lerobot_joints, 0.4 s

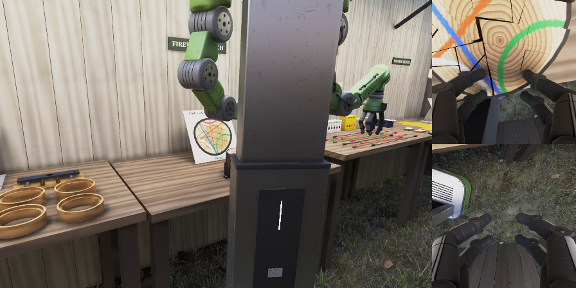R joints 62 -6 53 71 105 165 111, 275 -567 249, 0 0 -100, 36 -93 0, 33, tips 19 -25 147, 18 25 146, -18 25 147, -18 -25 146. L joints -45 -21 56 65 137 124 -74, 347 -63 133, 1 0 -100, 25 -97 0, 51, tips 18 34 146, 18 -34 146, -18 -34 147, -18 34 147. Torso joints 817. Base. Camera -880 268 484, 96 -10 -25, -10 -100 2
{"right_j1.pos": 62.2, "right_j2.pos": -6.1, "right_j3.pos": 53.4, "right_j4.pos": 71.0, "right_j5.pos": 104.7, "right_j6.pos": 165.1, "right_j7.pos": 111.2, "right_grip.pos": 27, "right_thumb_x.pos": 18.8, "right_thumb_y.pos": -24.6, "right_thumb_z.pos": 146.5, "right_index_x.pos": 18.4, "right_index_y.pos": 24.8, "right_index_z.pos": 146.5, "right_middle_x.pos": -18.4, "right_middle_y.pos": 24.7, "right_middle_z.pos": 146.7, "right_ring_x.pos": -18.4, "right_ring_y.pos": -24.5, "right_ring_z.pos": 146.5, "left_j1.pos": -44.5, "left_j2.pos": -21.4, "left_j3.pos": 55.8, "left_j4.pos": 65.3, "left_j5.pos": 136.6, "left_j6.pos": 123.6, "left_j7.pos": -74.3, "left_grip.pos": 41, "left_thumb_x.pos": 18.5, "left_thumb_y.pos": 33.7, "left_thumb_z.pos": 146.3, "left_index_x.pos": 18.4, "left_index_y.pos": -33.8, "left_index_z.pos": 146.3, "left_middle_x.pos": -18.4, "left_middle_y.pos": -33.6, "left_middle_z.pos": 146.9, "left_ring_x.pos": -18.4, "left_ring_y.pos": 34.1, "left_ring_z.pos": 146.7, "t1.pos": 817.2, "forward.pos": 0.0, "left.pos": 0.0, "turn_left.pos": 0.0}

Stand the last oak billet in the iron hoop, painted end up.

{"right_j1.pos": 62.2, "right_j2.pos": -6.1, "right_j3.pos": 53.5, "right_j4.pos": 71.0, "right_j5.pos": 104.6, "right_j6.pos": 165.1, "right_j7.pos": 111.2, "right_grip.pos": 27, "right_thumb_x.pos": 18.8, "right_thumb_y.pos": -23.9, "right_thumb_z.pos": 146.4, "right_index_x.pos": 18.4, "right_index_y.pos": 24.9, "right_index_z.pos": 146.4, "right_middle_x.pos": -18.4, "right_middle_y.pos": 24.8, "right_middle_z.pos": 146.6, "right_ring_x.pos": -18.4, "right_ring_y.pos": -24.6, "right_ring_z.pos": 146.4, "left_j1.pos": -41.4, "left_j2.pos": -24.7, "left_j3.pos": 66.5, "left_j4.pos": 65.1, "left_j5.pos": 128.7, "left_j6.pos": 135.8, "left_j7.pos": -82.6, "left_grip.pos": 41, "left_thumb_x.pos": 18.5, "left_thumb_y.pos": 33.9, "left_thumb_z.pos": 146.3, "left_index_x.pos": 18.4, "left_index_y.pos": -34.2, "left_index_z.pos": 146.3, "left_middle_x.pos": -18.4, "left_middle_y.pos": -34.0, "left_middle_z.pos": 146.9, "left_ring_x.pos": -18.4, "left_ring_y.pos": 34.5, "left_ring_z.pos": 146.8, "t1.pos": 817.3, "forward.pos": 0.1, "left.pos": -0.1, "turn_left.pos": 0.0}
